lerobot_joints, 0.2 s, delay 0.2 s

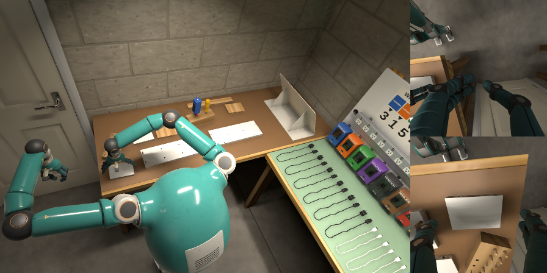R joints 133 9 -97 77 109 -70 13, 409 180 67, 12 -1 -99, 21 98 1, 126, tips 0 -81 142, 12 79 144, -12 80 144. L joints 145 109 -119 107 -73 91 92, 404 448 173, 0 -1 -100, 35 94 -1, 14, tips 0 16 145, 12 -15 147, -12 -15 146. Torso joints 432. Base. Camera -363 252 1234, 50 -40 -77, -50 -85 12
{"right_j1.pos": 133.2, "right_j2.pos": 9.2, "right_j3.pos": -97.2, "right_j4.pos": 77.1, "right_j5.pos": 109.3, "right_j6.pos": -70.1, "right_j7.pos": 12.6, "right_grip.pos": 100, "right_thumb_x.pos": 0.0, "right_thumb_y.pos": -81.1, "right_thumb_z.pos": 142.0, "right_index_x.pos": 11.5, "right_index_y.pos": 79.4, "right_index_z.pos": 143.6, "right_middle_x.pos": -11.5, "right_middle_y.pos": 79.8, "right_middle_z.pos": 143.6, "left_j1.pos": 145.4, "left_j2.pos": 108.5, "left_j3.pos": -118.8, "left_j4.pos": 106.9, "left_j5.pos": -72.8, "left_j6.pos": 91.2, "left_j7.pos": 92.4, "left_grip.pos": 11, "left_thumb_x.pos": 0.0, "left_thumb_y.pos": 16.1, "left_thumb_z.pos": 145.4, "left_index_x.pos": 11.5, "left_index_y.pos": -15.1, "left_index_z.pos": 146.7, "left_middle_x.pos": -11.5, "left_middle_y.pos": -15.1, "left_middle_z.pos": 146.4, "t1.pos": 431.7, "forward.pos": 0.0, "left.pos": 0.0, "turn_left.pos": 0.0}

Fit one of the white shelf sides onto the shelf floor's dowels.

{"right_j1.pos": 132.9, "right_j2.pos": 9.1, "right_j3.pos": -97.4, "right_j4.pos": 77.4, "right_j5.pos": 108.6, "right_j6.pos": -69.3, "right_j7.pos": 13.0, "right_grip.pos": 100, "right_thumb_x.pos": 0.0, "right_thumb_y.pos": -81.6, "right_thumb_z.pos": 141.8, "right_index_x.pos": 11.5, "right_index_y.pos": 79.2, "right_index_z.pos": 143.5, "right_middle_x.pos": -11.5, "right_middle_y.pos": 79.9, "right_middle_z.pos": 143.3, "left_j1.pos": 145.3, "left_j2.pos": 108.7, "left_j3.pos": -118.5, "left_j4.pos": 106.4, "left_j5.pos": -73.2, "left_j6.pos": 91.7, "left_j7.pos": 91.9, "left_grip.pos": 11, "left_thumb_x.pos": 0.0, "left_thumb_y.pos": 17.0, "left_thumb_z.pos": 146.2, "left_index_x.pos": 11.5, "left_index_y.pos": -15.4, "left_index_z.pos": 146.8, "left_middle_x.pos": -11.5, "left_middle_y.pos": -15.0, "left_middle_z.pos": 146.4, "t1.pos": 431.7, "forward.pos": 0.2, "left.pos": -0.1, "turn_left.pos": 0.0}
